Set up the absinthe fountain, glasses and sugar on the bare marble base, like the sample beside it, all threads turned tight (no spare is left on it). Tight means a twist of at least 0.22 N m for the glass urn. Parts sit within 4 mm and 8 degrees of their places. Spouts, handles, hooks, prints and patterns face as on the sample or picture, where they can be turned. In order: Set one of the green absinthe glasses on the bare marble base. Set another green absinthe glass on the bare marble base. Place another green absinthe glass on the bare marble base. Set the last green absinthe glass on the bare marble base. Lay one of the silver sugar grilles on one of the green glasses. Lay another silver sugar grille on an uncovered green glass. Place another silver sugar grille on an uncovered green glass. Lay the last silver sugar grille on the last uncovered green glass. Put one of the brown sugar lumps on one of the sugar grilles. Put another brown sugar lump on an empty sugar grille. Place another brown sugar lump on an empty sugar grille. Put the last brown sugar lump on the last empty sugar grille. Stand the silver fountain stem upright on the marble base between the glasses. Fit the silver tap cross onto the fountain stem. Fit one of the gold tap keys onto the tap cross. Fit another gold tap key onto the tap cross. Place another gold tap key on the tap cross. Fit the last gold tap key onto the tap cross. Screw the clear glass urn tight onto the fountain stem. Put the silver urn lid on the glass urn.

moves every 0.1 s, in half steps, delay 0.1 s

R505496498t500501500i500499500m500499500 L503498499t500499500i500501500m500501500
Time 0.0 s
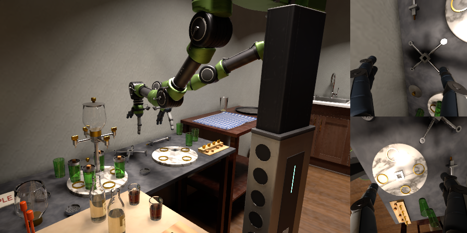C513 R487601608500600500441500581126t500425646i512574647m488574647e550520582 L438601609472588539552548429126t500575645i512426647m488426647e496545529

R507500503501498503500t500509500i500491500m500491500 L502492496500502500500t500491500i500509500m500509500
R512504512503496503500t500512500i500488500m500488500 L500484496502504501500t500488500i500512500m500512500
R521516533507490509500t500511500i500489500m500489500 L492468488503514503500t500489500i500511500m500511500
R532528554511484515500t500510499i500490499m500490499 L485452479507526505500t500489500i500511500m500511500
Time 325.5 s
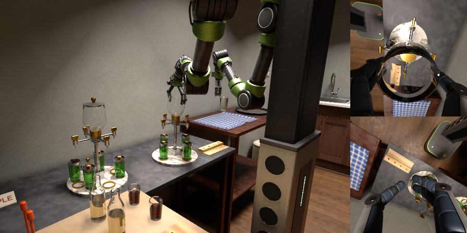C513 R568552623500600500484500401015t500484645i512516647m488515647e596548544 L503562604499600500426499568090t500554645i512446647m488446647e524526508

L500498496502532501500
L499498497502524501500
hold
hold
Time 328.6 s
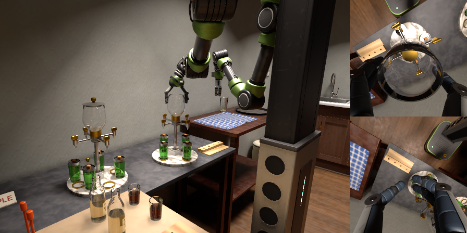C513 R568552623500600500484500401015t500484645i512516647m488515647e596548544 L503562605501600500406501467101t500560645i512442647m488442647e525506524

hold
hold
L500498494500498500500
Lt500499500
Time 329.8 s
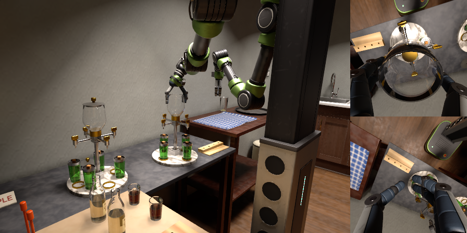C513 R568552623500600500484500401015t500484645i512516647m488515647e596548544 L503562605501600500407500463097t500560646i512446646m488446647e524502526

L499498491502634501500t500483501i500511501m500511501
L499496493502636501500t500468499i500522500m500521500
L499498493502636501500t500461496i500529498m500528498
L498498495501636503500t500463497
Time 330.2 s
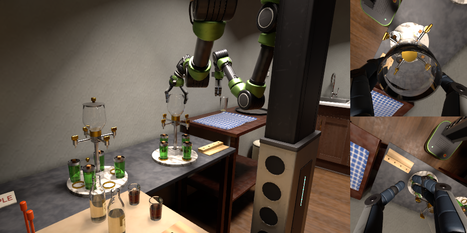C513 R568552623500600500484500401015t500484645i512516647m488515647e596548544 L503562605501600499406501534091t500556646i512447647m488449647e525519515

L498498495502634501500t500462496i500532497m500530497
L497498497502630501500t500465496i500530497m500529497
L497498497502598501500t500466497i500529498m500528498
Lt500468497i500528498m500527498
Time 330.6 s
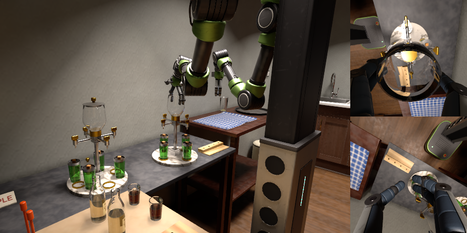C513 R568552623500600500484500401015t500484645i512516647m488515647e596548544 L503562604501600499445501584090t500555645i512447647m488449647e522527506

Lt500470498i500527498m500526498
Lt500471498m500525498
Li500526498m500524498
hold
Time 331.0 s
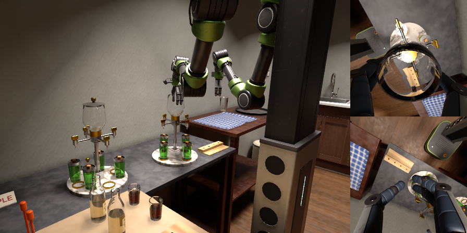C513 R568552623500600500484500401015t500484645i512516647m488515647e596548544 L503562604500600499468501595090t500555645i512447647m488448647e521528505

Lt500484500i500514500m500513500
L499496497502496501500t500499500i500501500m500501500
L499496497504492500500t500501500i500499500m500499500
L499496497504488500500t500502500i500498500m500498500
L500498496504470500500t500503500i500497500m500497500
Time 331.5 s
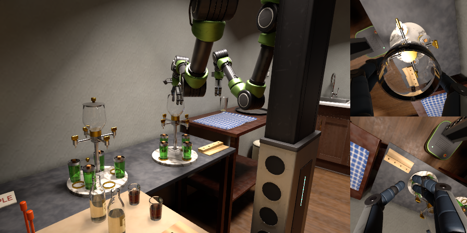C513 R568552623500600500484500401015t500484645i512516647m488515647e596548544 L503562605500600499465501594094t500557645i512445646m488446646e521528505

L500500496504434502500
L500500496502402501500t500501500
L501498498501378503500m500499500
L501498498499370502500
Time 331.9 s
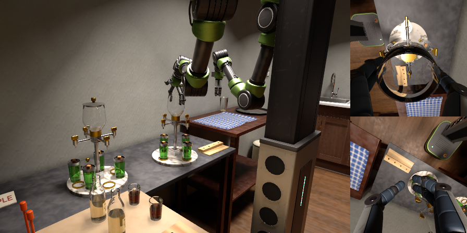C513 R568552623500600500484500401015t500484645i512516647m488515647e596548544 L503562604500600501435500576099t500559645i512443646m488444646e523527506

L500496500501366503500
L501496498501366503500
L499496497501366503500m500499500
L499496497501372503500
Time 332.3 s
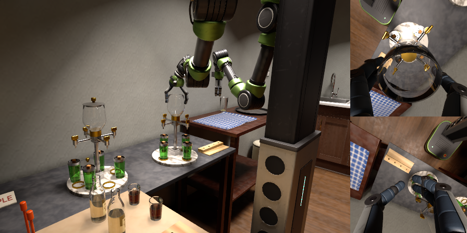C513 R568552623500600500484500401015t500484645i512516647m488515647e596548544 L503562605500600500401500513099t500559645i512443646m488443646e525519515

L497496497499382502500
L499496497499394502500
L498494495499418502500
L499494493499450502500
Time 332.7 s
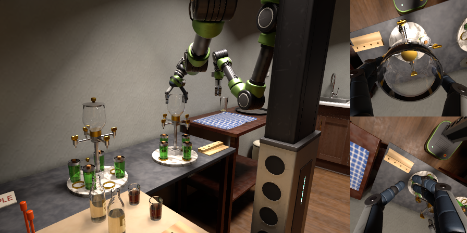C513 R568552623500600500484500401015t500484645i512516647m488515647e596548544 L503562605499600500413499450100t500560645i512443646m488443646e525502526

L499496491
hold
hold
hold
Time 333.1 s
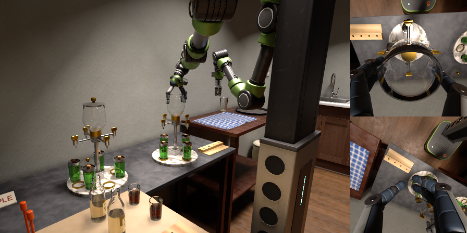C513 R568552623500600500484500401015t500484645i512516647m488515647e596548544 L503562605498600499422498438100t500560645i512443646m488443646e524492531

L500498494501532498500t500494500i500506500m500506500
L500498494501562498500
L501500492499592497500t500499500m500506500
L501498492498614499500t500489501i500508501m500507501
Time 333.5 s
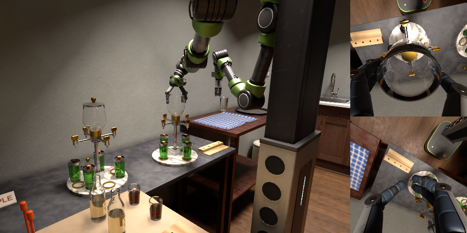C513 R568552623500600500484500401015t500484645i512516647m488515647e596548544 L503562605499600500412499453094t500557645i512446646m488447646e524498528

L500498494498628499500t500474500i500518501m500517501
L499498493499636502500t500462497i500526499m500524499
L499498493500638500500t500466497m500523499
L498498495500640500500t500468497m500524499
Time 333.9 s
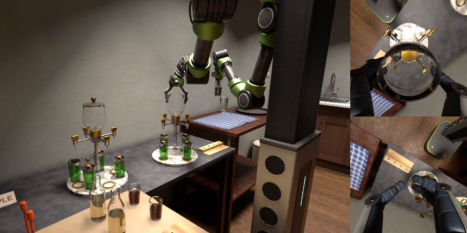C513 R568552623500600500484500401015t500484645i512516647m488515647e596548544 L503562605500600499402500520090t500554645i512447646m488448647e525515517

L498498495500640500500t500471498i500524499m500522499
L498498495500640500500t500473499i500522500m500520500
L499498497500622500500t500475500i500521500m500519500
L499498497501584498500t500476500i500520500m500518500
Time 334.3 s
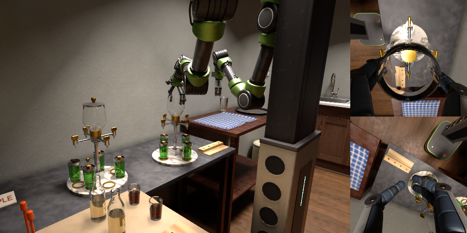C513 R568552623500600500484500401015t500484645i512516647m488515647e596548544 L503562604499600498436501577090t500554645i512447647m488448647e523526508

hold
Lt500475499i500522499m500519499
L499498497
hold
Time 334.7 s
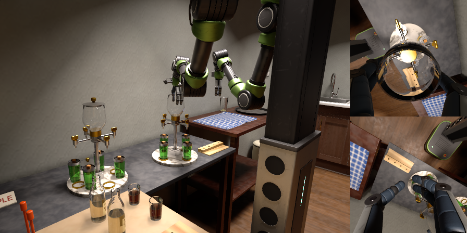C513 R568552623500600500484500401015t500484645i512516647m488515647e596548544 L503562605499600499468501595090t500554645i512446647m488447647e521528505

Lt500478500i500519500m500517500
L500498496500496500500t500491501i500508501m500507501
L500498496500492500500t500501500i500499500m500499500
L500498496501490498500t500502500i500498500m500498500
L500500496503486499500t500503500i500497500m500497500
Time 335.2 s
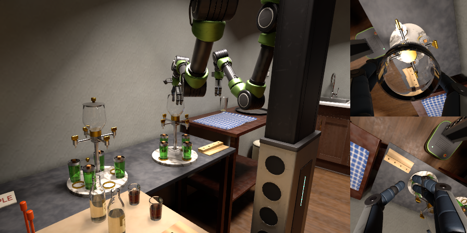C513 R568552623500600500484500401015t500484645i512516647m488515647e596548544 L503562605499600499467501594092t500556645i512445647m488446647e521528505

L500500496503462499500t500503500i500497500m500497500
L500500496503432499500
L500498496501406498500t500502500i500499500
L499496497500396500500t500501500
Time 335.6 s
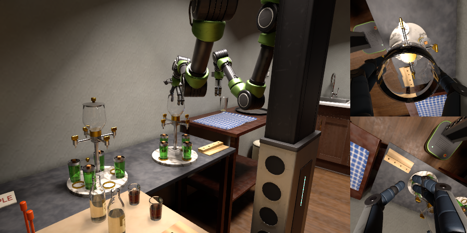C513 R568552623500600500484500401015t500484645i512516647m488515647e596548544 L503562604500600499456500590098t500559645i512443647m488443647e522527506

L501496498501416503500
Lt500499500
hold
L500498496500494500500
